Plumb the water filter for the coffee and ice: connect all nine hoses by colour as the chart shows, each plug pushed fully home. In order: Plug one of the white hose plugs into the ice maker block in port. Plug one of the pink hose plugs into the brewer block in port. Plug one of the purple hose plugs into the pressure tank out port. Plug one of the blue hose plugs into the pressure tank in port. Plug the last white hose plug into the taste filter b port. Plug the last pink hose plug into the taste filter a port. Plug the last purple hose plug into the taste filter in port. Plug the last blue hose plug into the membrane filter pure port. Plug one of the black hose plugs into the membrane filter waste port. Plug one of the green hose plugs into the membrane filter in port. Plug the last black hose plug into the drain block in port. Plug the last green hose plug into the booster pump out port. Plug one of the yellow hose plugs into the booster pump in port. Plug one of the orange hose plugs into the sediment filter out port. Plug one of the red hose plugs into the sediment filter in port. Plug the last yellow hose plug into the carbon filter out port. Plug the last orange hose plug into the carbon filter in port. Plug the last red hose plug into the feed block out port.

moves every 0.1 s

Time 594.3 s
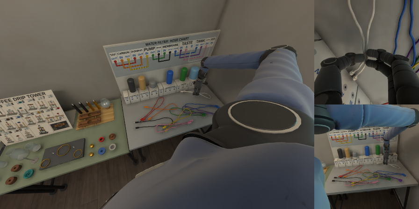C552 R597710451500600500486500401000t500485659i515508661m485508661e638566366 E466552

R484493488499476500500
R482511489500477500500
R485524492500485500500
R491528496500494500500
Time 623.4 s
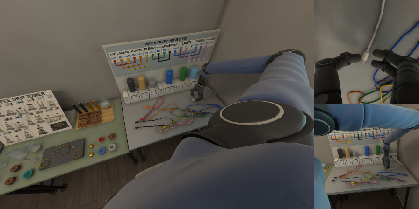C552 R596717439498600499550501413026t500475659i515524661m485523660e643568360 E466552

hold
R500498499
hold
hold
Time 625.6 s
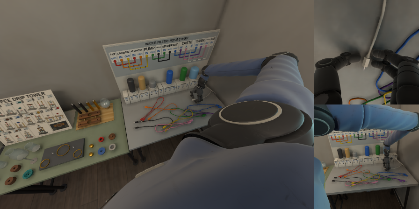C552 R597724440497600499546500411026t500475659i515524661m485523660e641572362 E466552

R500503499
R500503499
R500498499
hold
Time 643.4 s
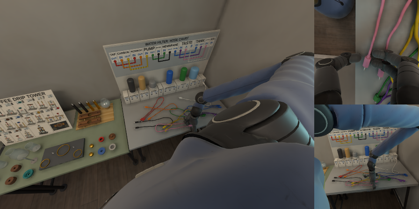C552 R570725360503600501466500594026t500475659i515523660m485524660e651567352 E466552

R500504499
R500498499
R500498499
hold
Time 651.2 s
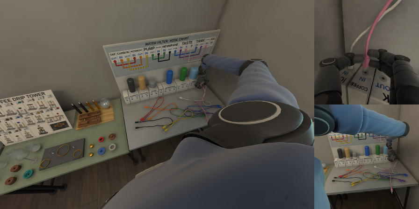C552 R622713480529595511411531466007t500484657i515510661m485516660e625585372 E466552

R498499504498499499500m500490495
R497499504m500491495
R498499503
R498498503
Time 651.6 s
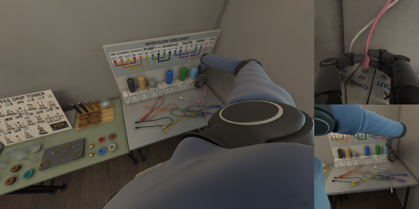C552 R622713482529595510411531465007t500484657i515510661m485516660e621587374 E466552

R498497503t500510495i500488493m500490495
R498498504i500489493
R497498505t500511494i500487492m500489494
R496498506501501500500t500512494i500486492m500488494
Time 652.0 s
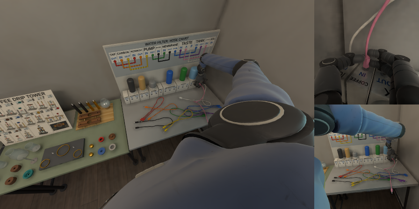C552 R621713484529595510411531465006t500484656i515510661m485516661e619588376 E466552

R497499505m500487493
R497498505502501501500t500512494
R496498507503501501500
R496498508503501501500
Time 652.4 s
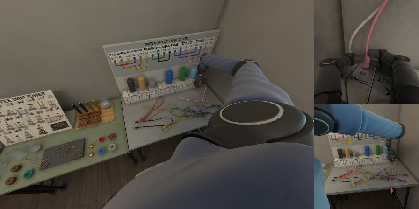C552 R620713486529595513411531467006t500485656i515510662m485516661e618588377 E466552

hold
R497498505
hold
hold
R498498501t500511496i500487492m500488493
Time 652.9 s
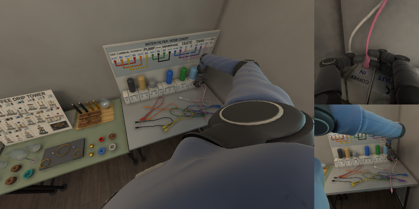C552 R620713487528595513411531468006t500485656i515511662m485516661e619588376 E466552

R500499498t500504499i500495495m500494496
R500499497t500495502i500507498m500503498
R499498498t500491503i500512498m500507499
Rt500490504i500512499m500507500
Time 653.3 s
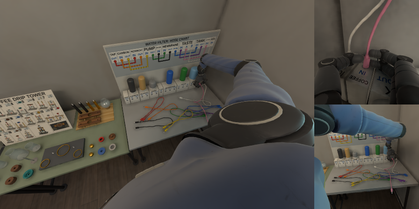C552 R621714485528595514410531468014t500481657i515516660m485519660e620588375 E466552

R499497497500501500500t500492502
R500496497t500497500i500503500m500502500
R500494496t500500499
R499485490e505492499
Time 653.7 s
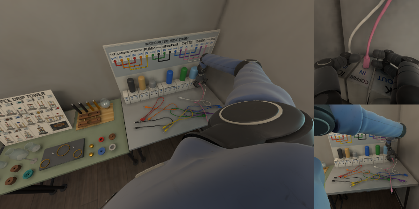C552 R620713485528595513410531469027t500474659i515524660m485523660e621587374 E466552

R499475480t500501500
R504471464500501501500
R509474449499502502500
R508481441498503503500
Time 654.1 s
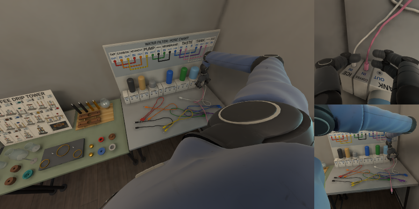C552 R622704473528595514410531470026t500475658i515524660m485523660e636575365 E466552

R502487438497504504500
R497491438497505505500
R495493438497506506500
R495493436497506506500
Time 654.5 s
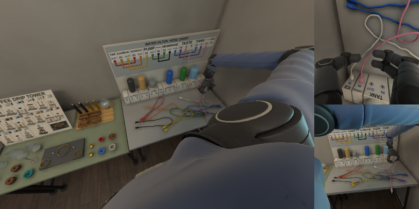C552 R622699447524597510407526475026t500475658i515524660m485523660e650560353 E466552

R495493437497506506500
R495493436497506506500
R495492436498505505500
R495493437498505505500
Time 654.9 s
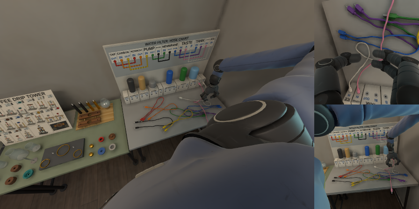C552 R619696419518598506403518483026t500475658i515524660m485523660e658543343 E466552

R495493437498506506500e511468478
R495493437498506506500e511469476
R495495437498506506500
R496505441498506506500
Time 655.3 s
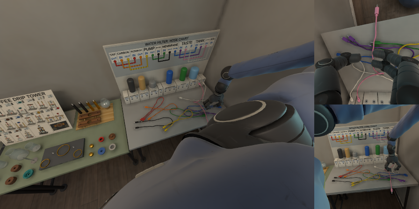C552 R617694389510599503401510493026t500475658i515524660m485523660e663528333 E466552

R496518450498506507500
R498536471499506506500
R500548490499505505500
R500544498499503504500
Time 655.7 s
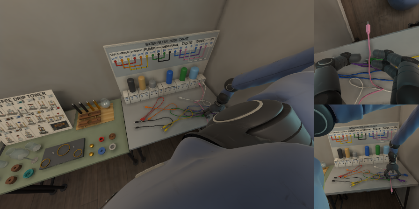C552 R616706376503600501400503501026t500475658i515524660m485523660e662531336 E466552

R500528500500502503500
R500513497
hold
hold
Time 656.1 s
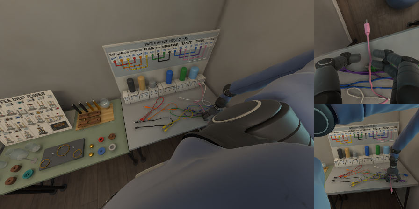C552 R615717375500600500400500503026t500475658i515524660m485523660e661536338 E466552

hold
hold
R499501500
R497503499
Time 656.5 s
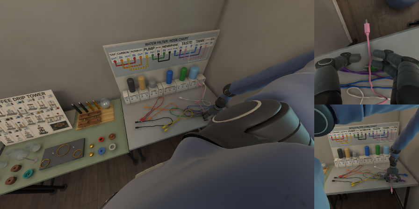C552 R615717375500600500400500503026t500475658i515524660m485523660e661536338 E466552

R497504498
R497503498
R496503499
R496503499
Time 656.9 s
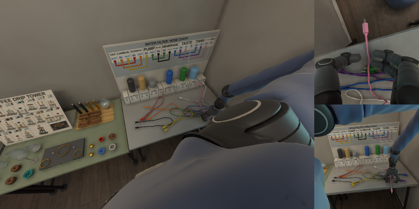C552 R614719375500600500400500503026t500475658i515524660m485523660e660539339 E466552

R497503498
R497503498
R498504499
R499504499
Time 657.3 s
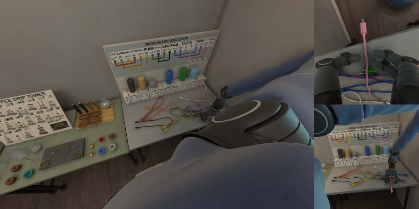C552 R613722375500600500400500503026t500475658i515524660m485523660e660541340 E466552

R500504499
R500504499
R500504498
R500504498
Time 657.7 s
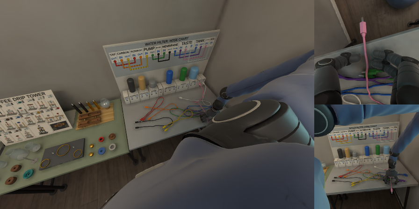C552 R613724375500600500400500503026t500475658i515524660m485523660e660543341 E466552

R500504499
R500504499
R499504499
R500498499i500500501
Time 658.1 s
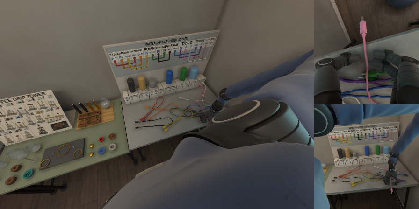C552 R613726375500600500400500503026t500475658i515523659m485523659e659544342 E466552

R500498499
hold
hold
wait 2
Rt500504500i500496500m500496500
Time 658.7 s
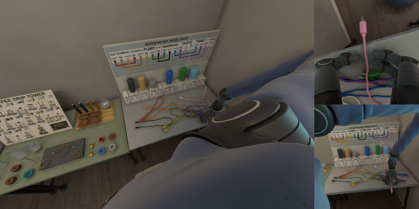C552 R613726375500600500400500503026t500475658i515523660m485523660e659544342 E466552

Rt500505500i500495500
Rm500495500
R499500499t500503500i500495500m500495500
Rt500503500i500496500
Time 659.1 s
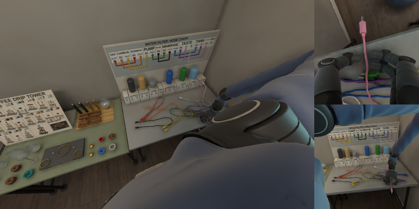C552 R613726375500600500400500503016t500480658i515518659m485518660e659544342 E466552

Ri500496501m500496501
Rt500503501i500496501m500496501
Rt500503500i500496500m500496500
R501500498t500504500i500495500m500495500
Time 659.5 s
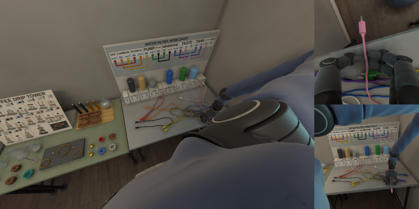C552 R613726375500600500400500503008t500483659i515513660m485514660e659544342 E466552

Rt500504500i500495500m500495500
Rt500504500i500496500m500495500
R500499499t500504500i500495500m500495500
Rt500499500m500495500
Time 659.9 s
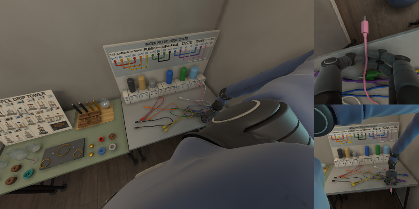C552 R613726375500600500400500503001t500486659i515510661m485509660e659544342 E466552

Rt500499500i500495500m500495500
Ri500494499m500494499
Rt500501499i500497499m500498499
Rt500507496i500495497m500496497
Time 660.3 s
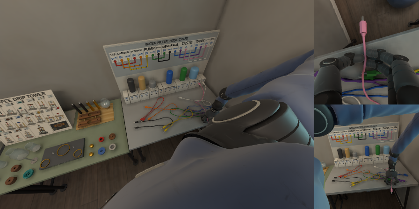C552 R613726375500600500400500503001t500483659i515507661m485506661e659544342 E466552

Rt500513493i500492494m500492494
Rt500516491i500488493m500488493
hold
Ri500489494m500489494
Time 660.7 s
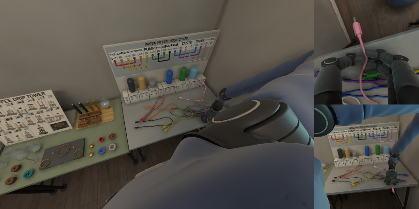C552 R613726375500600500400500503000t500487657i515506659m485505659e659544342 E466552

hold
hold
R497485499500501499500
R494471500500502499500
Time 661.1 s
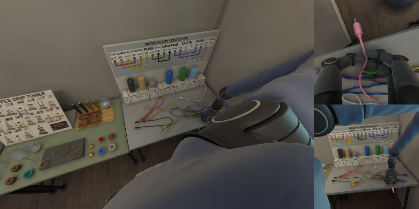C552 R612722375500600500400500504000t500487657i515506659m485505659e659542341 E466552

R487464504500507500500
R478461508500513500500
R470465512500517500500
R465469515500520500500
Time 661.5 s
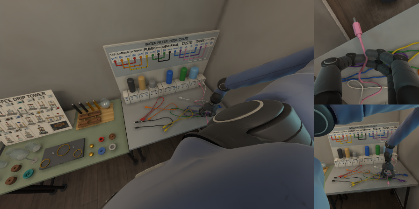C552 R602706380500600501403500525000t500487657i515506659m485505659e661536338 E466552

R462473518500521500500
R464476521500521500500
R465483528500522500500
R468492534500521500500
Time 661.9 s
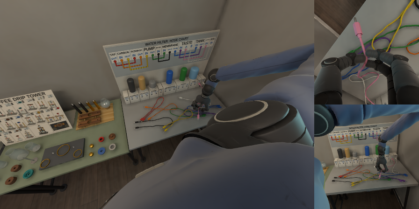C552 R587698391500600501417500555000t500487657i515506659m485505659e659542342 E466552

R471498537500521500500
R472500539500520500500
R473501540500520500500
R474502539500520500500
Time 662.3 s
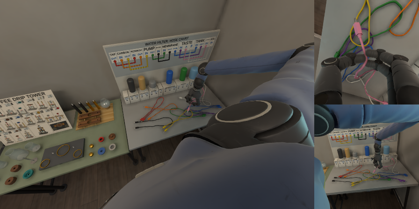C552 R576698407500600500435500576000t500487657i515506659m485505659e652557351 E466552

R475505539501521499500
R480510539501521499500
R490519537501518500500e477527520
R501529532501514500500
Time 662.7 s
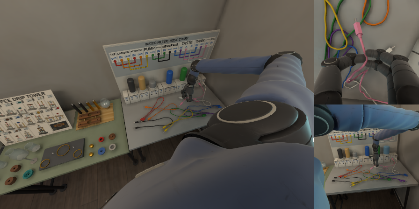C552 R568706426500600499464501593000t500487657i515506659m485504659e643570361 E466552

R506535526502508499500
R508538519502503499500
R506532510
R504523503
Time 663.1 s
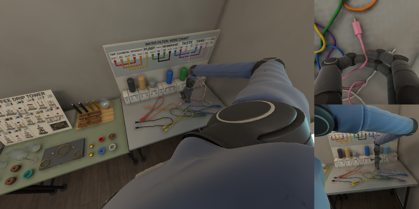C552 R570721433501600499469501595000t500487657i515506659m485504659e636580365 E466552

R503512500
R501502499501500500500
hold
hold
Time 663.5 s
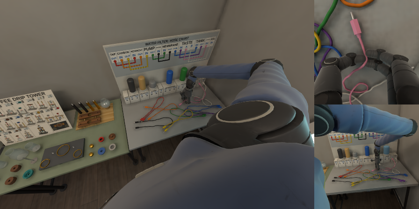C552 R571723434501600500469500595000t500487657i515506659m485504659e635581365 E466552

hold
hold
R500498498
hold
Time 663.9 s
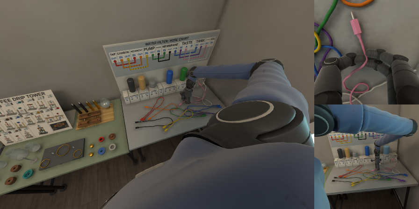C552 R571723434501600500469500595000t500487657i515506659m485504659e635581365 E466552

R500498498
hold
hold
hold
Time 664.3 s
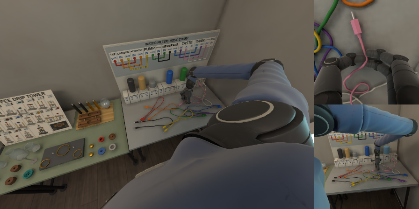C552 R571723434501600500469500595000t500487657i515506659m485504659e636581365 E466552

hold
Rt500505496i500498497m500499497
Rt500491500i500513500m500515500
Rt500481501i500518500m500526501
Rt500479503i500521502m500525502
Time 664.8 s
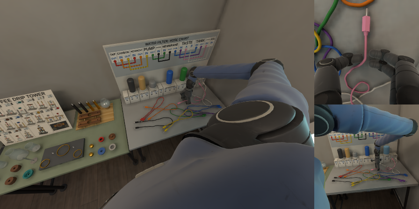C552 R571723434501600500469500595022t500476658i515519659m485521659e636581365 E466552

Rt500483502i500517501
Rt500494501i500510501
Rt500499500
Rt500502499
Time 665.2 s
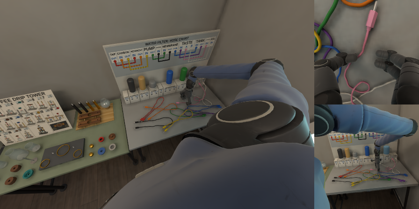C552 R571723434501600500469500595043t500466659i515531660m485531660e636581365 E466552

Rt500502500
Rt500501500
hold
hold
hold
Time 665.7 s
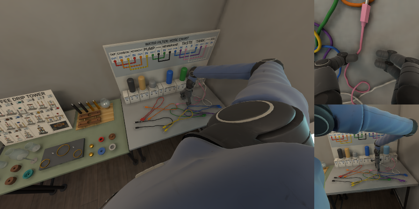C552 R571723434501600500469500595042t500467659i515531660m485531660e636581365 E466552

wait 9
R500495499
R500490498
R499482498
R499475499
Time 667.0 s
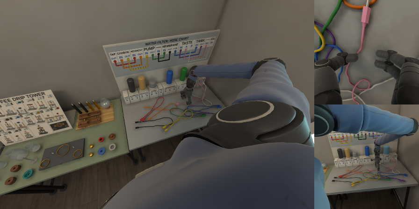C552 R571720433501600500469500595042t500467659i515531660m485531660e637579364 E466552

R500470499
R499468499
R499480499
R500493499
